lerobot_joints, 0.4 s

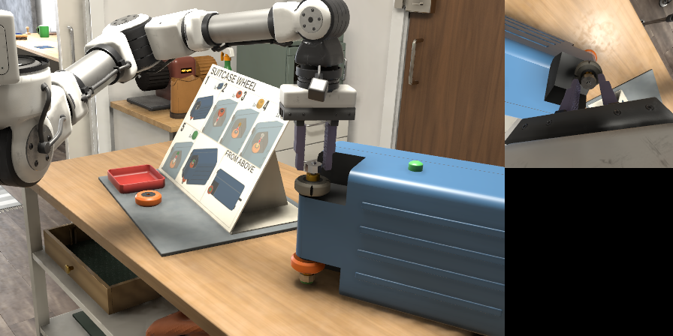R joints -38 103 76 108 73 99 49, 673 -138 219, 0 0 -100, -85 52 0, 34. Torso joints 686. Camera 17 -795 519, 59 74 -32, 78 -62 2
{"j1.pos": -38.5, "j2.pos": 102.9, "j3.pos": 75.9, "j4.pos": 107.9, "j5.pos": 72.9, "j6.pos": 98.9, "j7.pos": 49.1, "grip.pos": 31, "t1.pos": 686.4}

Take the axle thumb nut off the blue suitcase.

{"j1.pos": -38.3, "j2.pos": 101.9, "j3.pos": 75.3, "j4.pos": 108.4, "j5.pos": 73.9, "j6.pos": 99.5, "j7.pos": 97.6, "grip.pos": 31, "t1.pos": 687.8}
